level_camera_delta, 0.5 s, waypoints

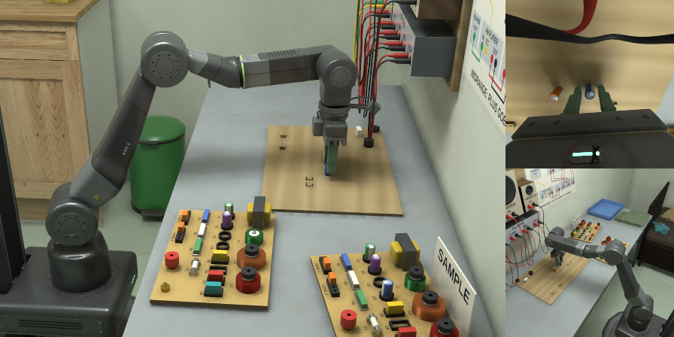R 184 699 1384, 0 100 1, 4 1 -100, 31. Base. Camera 735, 0 46 89, 100 -1 0

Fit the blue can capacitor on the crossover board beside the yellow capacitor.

R500502500500500500480 B500500500
